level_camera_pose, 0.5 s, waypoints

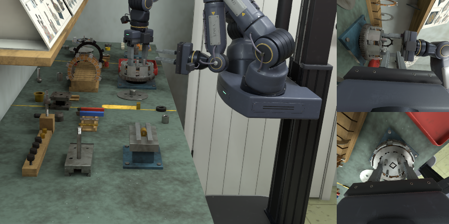R -89 420 1770, -1 100 0, 67 1 75, 60. L -9 384 1745, -95 0 31, 0 -100 0, 18. Base. Camera 507, 2 33 94, 100 -7 0
R478605693499600500567501575060 L498596686405500531500400500018 B500500500

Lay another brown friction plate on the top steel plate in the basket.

R478604693499600500567501575050 L497596686405502531499400502018
